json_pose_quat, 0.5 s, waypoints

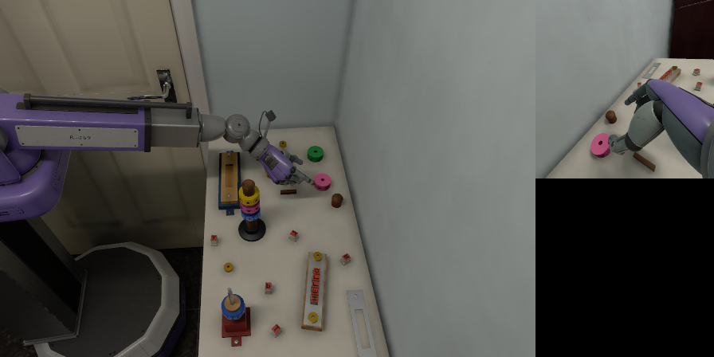R 789 -40 121, 74 14 -65, 18 -98 0, 40, tips 15 8 122, 15 88 122, 6 36 87, -9 31 78, -18 32 70. Base. Camera 590 -755 982, 8 63 -77, 99 -15 -2
{"arm": {"position": [0.789, -0.040, 0.121], "rotation": [0.037, -0.905, -0.085, -0.415], "gripper": 0.040, "thumb": [0.015, 0.008, 0.122], "index": [0.015, 0.088, 0.122], "middle": [0.006, 0.036, 0.087], "ring": [-0.009, 0.031, 0.078], "little": [-0.018, 0.032, 0.070]}, "base": [0.000, 0.000, 0.000]}

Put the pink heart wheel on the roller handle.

{"arm": {"position": [0.814, -0.012, 0.055], "rotation": [0.056, -0.901, -0.118, -0.414], "thumb": [0.015, 0.007, 0.122]}}
